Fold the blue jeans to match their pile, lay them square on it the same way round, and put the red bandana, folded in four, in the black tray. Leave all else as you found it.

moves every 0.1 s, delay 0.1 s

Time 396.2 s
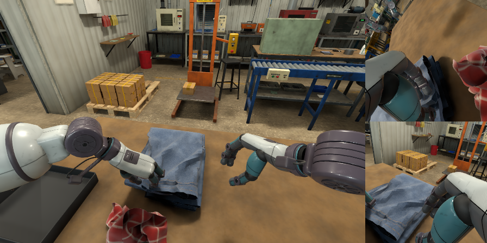C533 R534595335455589510490484598042t521527653i530589654m506589654e661557244 L469622347503596529400500508026t522466653i530420654m506418654e344568282 E511533

L495473498495499502500
L489473501493498502500
L482473505492498503500
R500500500 L475474506491497503500
L472476506491497503500
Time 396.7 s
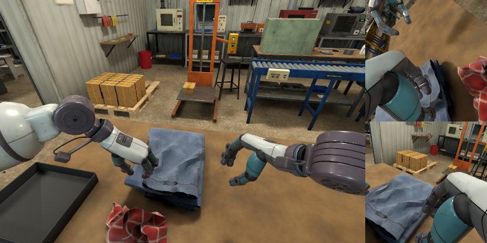C533 R534596335455589510490484598042t521527653i530589654m506589654e661557244 L463608347499598519400497505027t522466653i530419655m506418654e343563283 E511533

L471478506491497503500
L473480505492498503500
L473481503493499503500
L472482501494500503500
L471483500494500503500
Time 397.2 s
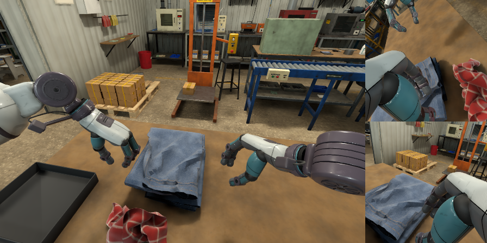C533 R534596335455589510490484598042t521527653i530589654m506589654e661557244 L449598348494600506400494502027t522466653i530419655m506418654e341558280 E511533

L472486500494500503500
L473488500494499503500
L478491499495499502500
L483493499496500501500
L491497499498500501500
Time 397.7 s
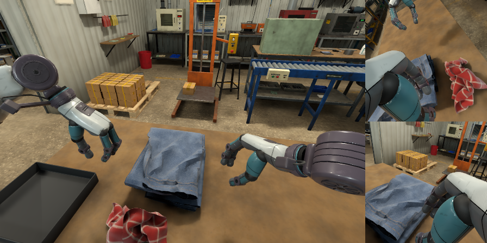C533 R534596335455589510490484598042t521527653i530589654m506589654e661557244 L436591348491600497400491502027t522466653i530419655m506418654e338554276 E511533

hold
hold
L500500501
hold
E504508
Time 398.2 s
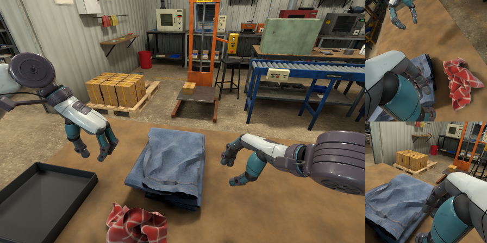C533 R534596335455589510490484598042t521527653i530589654m506589654e661557244 L435591347490599496401490503027t522466653i530419655m506418654e338554276 E511533

E514530
E527557
E534573
E531566
hold
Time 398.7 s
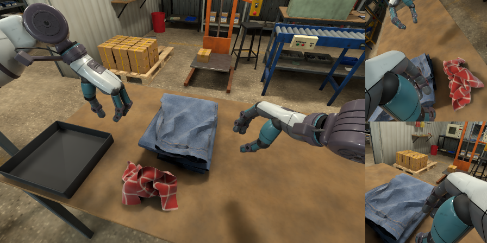C545 R545591333456589514500484599042t521527653i530589654m506589654e662553230 L447587355489599497401490512027t522466653i530419655m506418654e343549293 E517545

hold
hold
hold
hold
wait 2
L499506498500499499500t500502500i500497500m500497500
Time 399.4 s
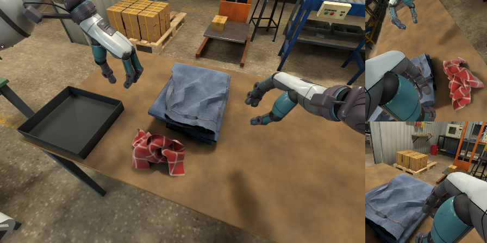C551 R550589332457589516505484599042t521527653i530589654m506589654e661551223 L453585359489599497402490517027t522466653i530419655m506418654e347547303 E520552

L498513495501497497500
L497522492502495495500t500502500
L496527490503494494500
L496533489503493493500
L497535490504492492500
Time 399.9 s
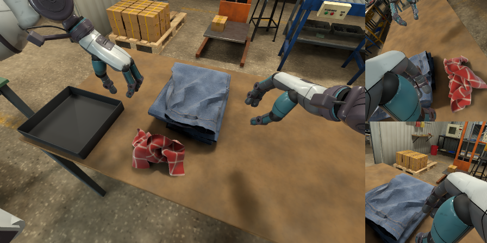C551 R550589332457589516505484599042t521527653i530589654m506589654e661551223 L452594356496600499401496510032t521468653i530416655m506415654e342545296 E520552

L498536491504491491500
L498536491504492491500
L499536492504492493500
L501537492504493494500
L504535493503494495500
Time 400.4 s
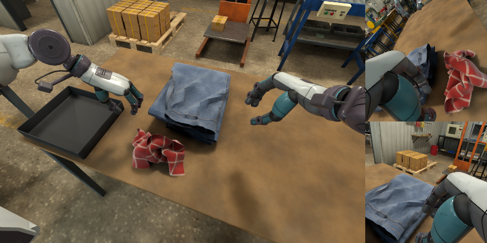C551 R550589332457589516505484599042t521527653i530589654m506589654e661551224 L452612352508600506400508496032t521468653i530416655m506415654e336538284 E520552

L504532495503494496500
L504526496503495497500
L503519497503496497500
L502510498
hold
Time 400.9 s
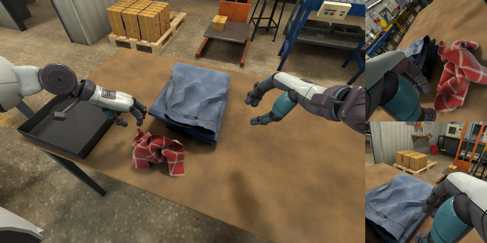C551 R550589332457589516505484599042t521527653i530589654m506589654e661551223 L454626350513598511402515488032t521468653i530416655m506415654e335538282 E520552

hold
L502502500500499499500t500502500i500498500m500499500
L505505501501497497500m500498500
L506510501502496495500
L506515502503495494500m500499500
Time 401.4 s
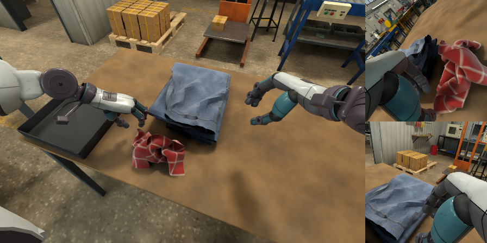C551 R550589332457589516505484599042t521527653i530589654m506589654e661551223 L455627351516598513403518485035t521469653i530414655m506414654e335538282 E520552

L504519502502495495500
L502521501502497496500
L500520501
L500517501
L500510500500499500500
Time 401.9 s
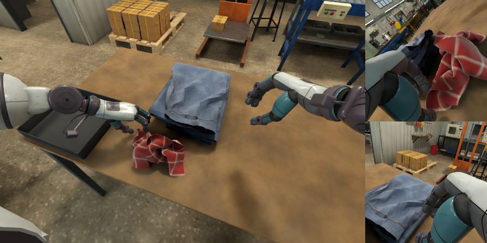C551 R550589332457589516505484599042t521527653i530589654m506589654e661551223 L457636351522596516405525481036t521470653i530414655m506414654e335541283 E520552

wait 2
L500501500
Lt500501500
hold
Lt500500501i500502500m500502500
Lt500497500i500505500m500505500
Lt500496500
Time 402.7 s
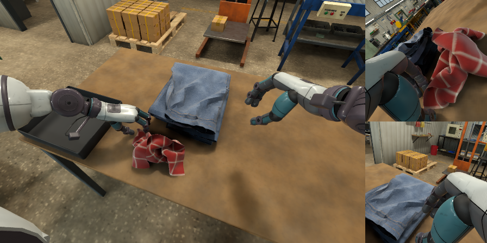C551 R550589332457589516505484599042t521527653i530589654m506589654e661551224 L457638351521596516405524480034t521469653i530415655m506414654e336542284 E520552

Lt500495500i500505500m500505500
Lt500496500i500505500m500505500
Lt500497500i500505500m500505500
Lt500496500i500505500m500505500
Lt500496500i500505500m500505500
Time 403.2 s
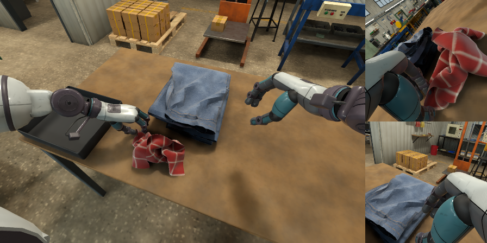C551 R550589332457589516505484599042t521527653i530589654m506589654e661551223 L457638351521596516405525480020t521464653i530423655m506423654e336542284 E520552

Lt500496500i500505500m500505500
Lt500496500i500505500m500505500
Lt500496500i500505500m500505500
Lt500496500i500506500m500505500
Lt500496500i500506500m500505500
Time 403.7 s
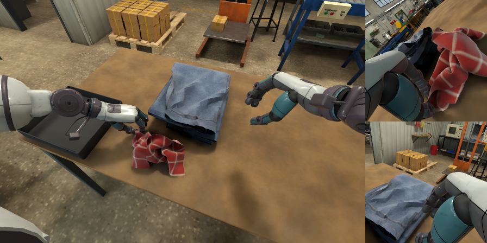C551 R550589332457589516505484599042t521527653i530589654m506589654e661551223 L457638351522596516405525480007t522457653i530430655m506430655e336542284 E520552

Lt500496500i500506500m500505500
Lt500495500i500506499m500505500
Lt500495500i500505499m500505500
Lt500495500m500504500
Lt500493500
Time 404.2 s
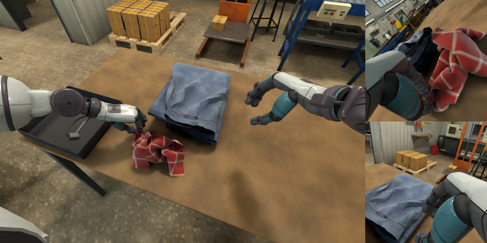C551 R550589332457589516505484599042t521527653i530589654m506589654e661551223 L457638351522596516405525480000t521453654i530436655m506437655e336542284 E520552

Lt501491498i499506498m500503499
Lt503476491i498517493m501508496
Lt505464483i498526488m501512493
Lt506460481i498528487m501513493
hold
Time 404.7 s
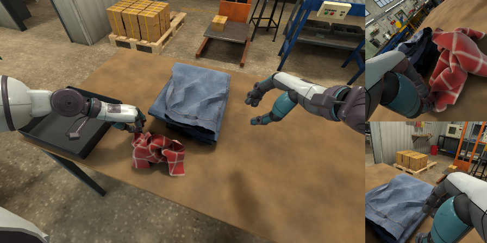C551 R550589332457589516505484599042t521527653i530589654m506589654e661551223 L457638351521596516405525480000t520451654i529437655m505442653e336542284 E520552

Lm502507496
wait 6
L500492498
L499483495500500501500
L499473493500499502500
L499467492499499503500
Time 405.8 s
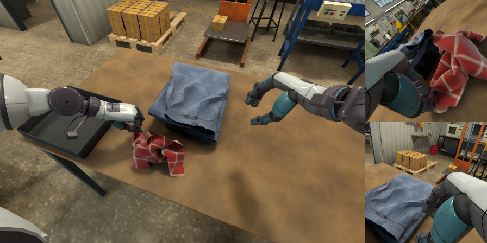C551 R550589332457589516505484599042t521527653i530589654m506589654e661551223 L457635350521596517405524480000t521451654i531438655m506448650e335540282 E520552

Re500501500 L500460492499499503500e494484486
L501457492499499503500
L502454493499498503500
L502454493498497503500
L503456494498497503500
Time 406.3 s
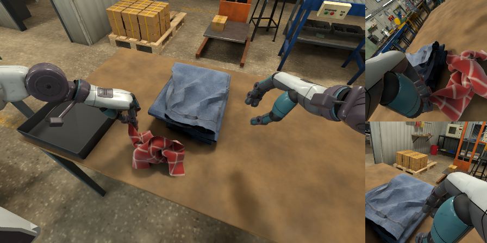C551 R550589332457589516505484599042t521527653i530589654m506589654e661551223 L456615346516597516404519478000t521451654i531438655m506448650e333532276 E520552

L503456495498498503500
L504456496498498503500
L505456495498497503500
L505455496499497503500
L505456496499497503500
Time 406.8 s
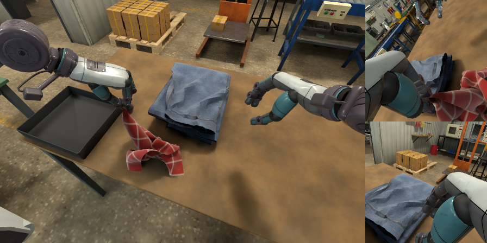C551 R550589332457589516505484599042t521527653i530589654m506589654e661551223 L458593344510599514405513473000t521451654i531438655m506448650e332528273 E520552

L505456496498497503500
L506456496498497503500
L506456497499496502500
L506456497500494500500
L507456496500494500500
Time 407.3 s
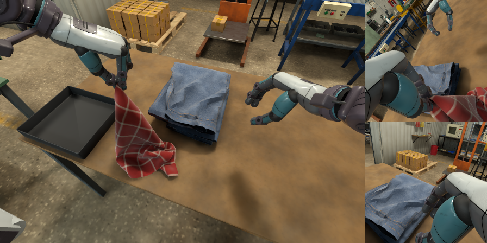C551 R550589332457589516505484599042t521527653i530589654m506589654e661551223 L460570341504599512406508467000t521450654i531438655m506448650e333529276 E520552

L507456495500494500500
L508457496499494500500
L508457497499493500500
L509456497500494501500e517513539
L509456497500494501500
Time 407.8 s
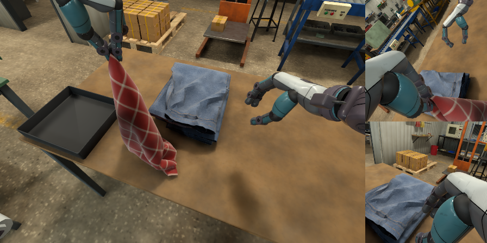C551 R550589332457589516505484599042t521527653i530589654m506589654e661551224 L464548339503599512410508457000t521450654i531438655m506448650e337535287 E520552

L510456497500493500500
L510458497501493499500
L511457498501493499500
L511457498501493499500
L513457498501493499500e533487540
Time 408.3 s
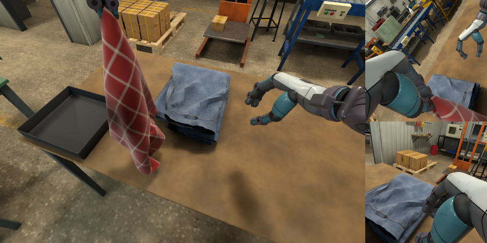C551 R550590332457589516505484599042t521527653i530589654m506589654e661551224 L468526338503599514416510446000t521450654i531438655m506448650e350538307 E520552

Re500497501 L514458499502493498500e532481534
L514460499502493499500m501503498
L512463499502494499500
L510471499501495499500
L507478500501497499500
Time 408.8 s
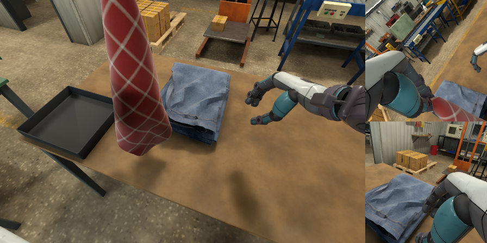C551 R550589332457589516505485599042t521527653i530589654m506589654e661550224 L475505337504599516423514437000t521450654i531438655m506448650e366529324 E520552

L504488500
L501496500500499500500
hold
hold
hold
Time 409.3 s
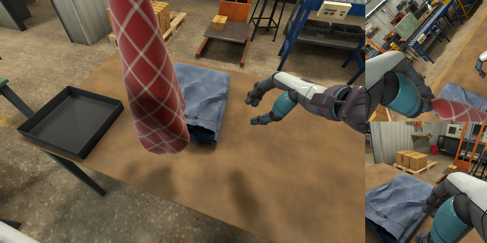C551 R550589332457589516505484599042t521527653i530589654m506589654e662550223 L477499337505598517426515435000t521450654i531438655m506448650e371525328 E520552

hold
hold
hold
hold
hold
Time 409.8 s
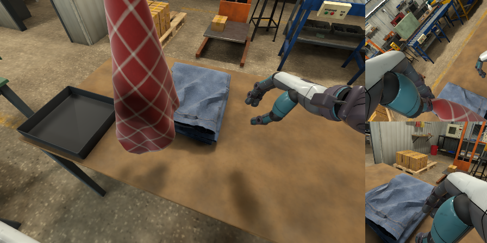C551 R550589332457589516505484599042t521527653i530589654m506589654e661550223 L477499337504598517426515435000t521450654i531438655m506448650e371525328 E520552

hold
hold
hold
hold
hold
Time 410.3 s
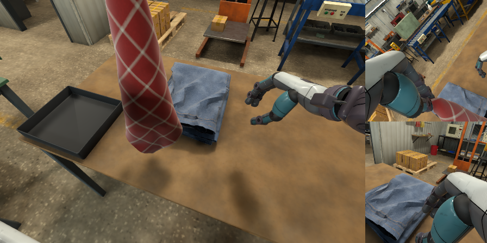C551 R550589332457589516505484599042t521527653i530589654m506589654e661550223 L477499337504598517426515435000t521450654i531438655m506448650e370525328 E520552

hold
hold
hold
hold
hold
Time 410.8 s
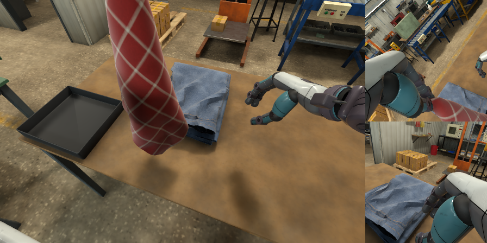C551 R550589332457589516505484599042t521527653i530589654m506589654e661550223 L477499337504598517426515435000t521450654i531438655m506448650e371525328 E520552

hold
B499497500
B497493500
B495488500
B494484500
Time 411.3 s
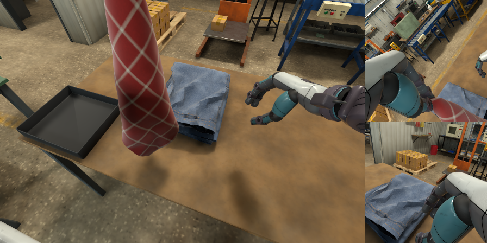C551 R550589332457589516505485599042t521527653i530589654m506589654e662550223 L477499337505598517426515435000t521450654i531438655m506448650e371525328 E520552

B492480500
B491476500
B489473500
B488470501
B487467501
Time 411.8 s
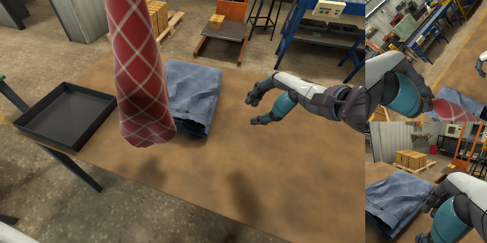C551 R550589332457589516505485599042t521527653i530589654m506589654e662550223 L477499337505598517426515435000t521450654i531438655m506448650e371525328 E520552

B486465500
B486463500
B485461500
B484459501
B484459500
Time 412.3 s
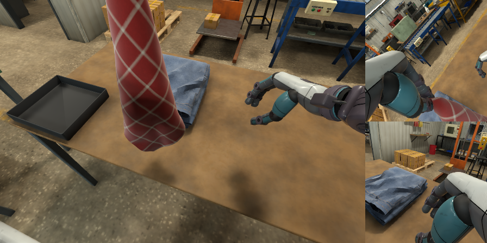C551 R550589332457589516505484599042t521527653i530589654m506589654e662550223 L477499337505598517426515435000t521450654i531438655m506448650e371525328 E520552

B484459500
B484459500
B484460501
B485461500
B485463500
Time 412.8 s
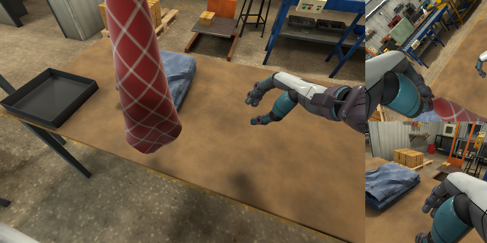C551 R550589332457589516505484599042t521527653i530589654m506589654e661550223 L477499337505598517426515435000t521450654i531438655m506448650e370525328 E520552

B486465500
B487468501
B489470500
B490473500
B491477500
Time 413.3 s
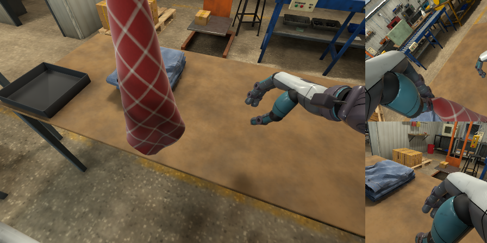C551 R550589332457589516505484599042t521527653i530589654m506589654e661550224 L477499337504598517426515435000t521450654i531438655m506448650e370525328 E520552

B492481500
B494485500
B496489500
B497494500
hold
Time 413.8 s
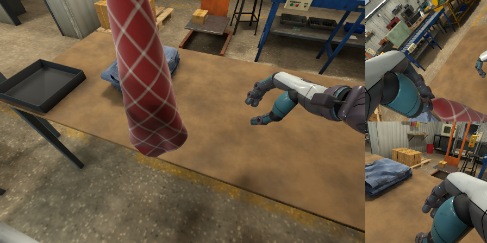C551 R550589332457589516505484599042t521527653i530589654m506589654e661550224 L477499337504598517426515435000t521450654i531438655m506448650e370525329 E520552

hold
hold
hold
hold
hold
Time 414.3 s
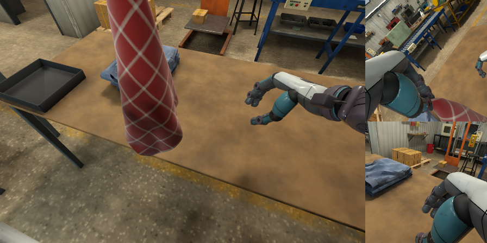C551 R550589332457589516505484599042t521527653i530589654m506589654e662550223 L477499337505598517426515435000t521450654i531438655m506448650e371525328 E520552

hold
hold
hold
hold
hold
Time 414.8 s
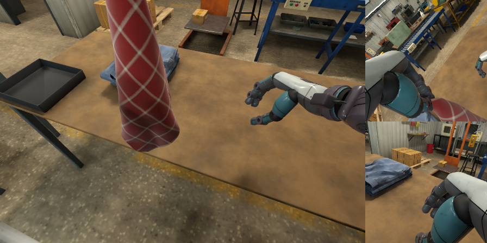C551 R550589332457589516505484599042t521527653i530589654m506589654e662550223 L477499337505598517426515435000t521450654i531438655m506448650e371525328 E520552

hold
hold
E494492
E480471
E462447
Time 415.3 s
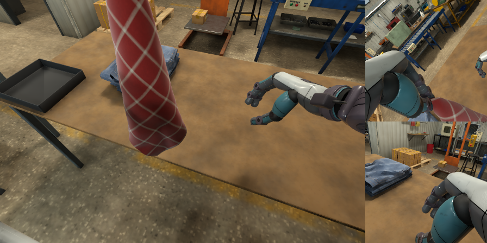C551 R549589332457589516505484599042t521527653i530589654m506589654e662550224 L476499337504598517426515435000t521450654i531438655m506448650e370525328 E520551

E453434
E460444
hold
hold
hold
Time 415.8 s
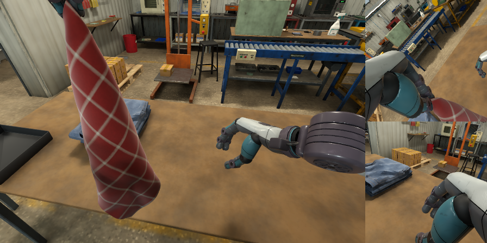C536 R530594336455589508487484598042t521527653i530589654m506589654e660555250 L458504328501598518439515422000t521450654i531438655m506448650e355530300 E509537

hold
hold
hold
hold
hold
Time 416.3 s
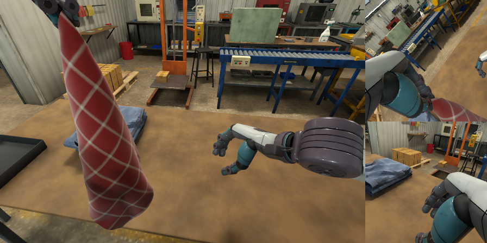C535 R529595337455589507485484598042t521527653i530589654m506589654e660555252 L456505327501598518440515421000t521450654i531438655m506448650e354530298 E509536

hold
hold
hold
hold
hold
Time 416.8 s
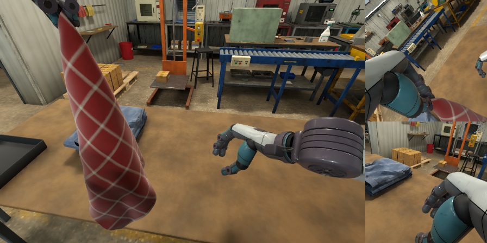C535 R529595337455589507485484598042t521527653i530589654m506589654e660555252 L456505327501598518440515421000t521450654i531438655m506448650e354530298 E509536

hold
hold
hold
hold
hold
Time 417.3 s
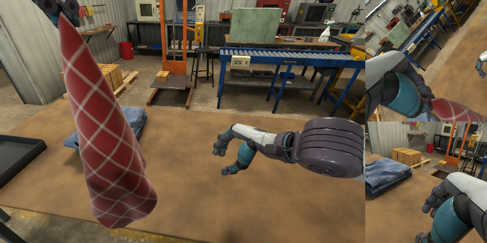C535 R529595337454589507485484598042t521527653i530589654m506589654e660555252 L456505327501598518440515421000t521450654i531438655m506448650e354530298 E509536

hold
hold
hold
hold
hold
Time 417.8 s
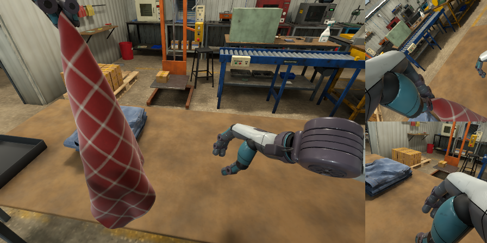C535 R529595337455589507485484598042t521527653i530589654m506589654e660555252 L456505327501598518440515421000t521450654i531438655m506448650e354530298 E509536

hold
hold
hold
hold
hold
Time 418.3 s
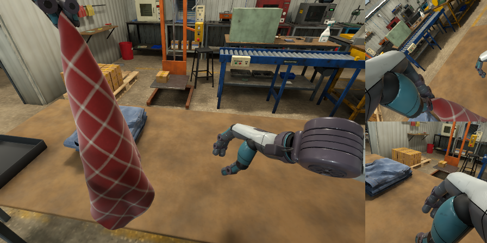C535 R529595337455589507485484598042t521527653i530589654m506589654e660555252 L456505327501598518440515421000t521450654i531438655m506448650e354530298 E509536

hold
hold
hold
hold
hold
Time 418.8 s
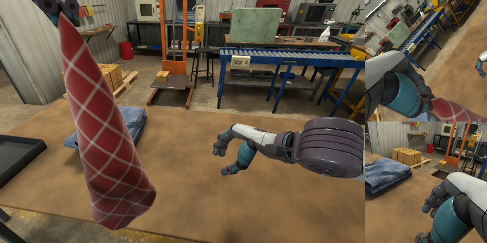C535 R529595337455589507485484598042t521527653i530589654m506589654e660555252 L456505327501598518440515421000t521450654i531438655m506448650e354530298 E509536

hold
hold
hold
hold
hold
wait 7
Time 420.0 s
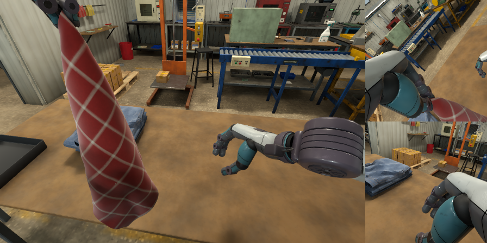C535 R529595337455589507485484598042t521527653i530589654m506589654e660555252 L456505327501598518440515421000t521450654i531438655m506448650e354530298 E509536

hold
hold
hold
hold
hold
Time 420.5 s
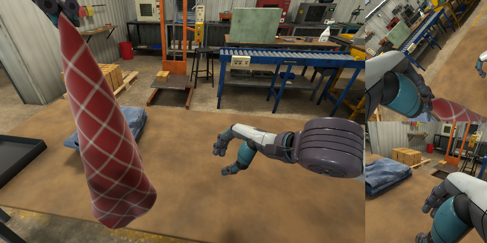C535 R529595337455589507485484598042t521527653i530589654m506589654e660555252 L456505327501598518440515421000t521450654i531438655m506448650e354530298 E509536

hold
hold
hold
hold
hold
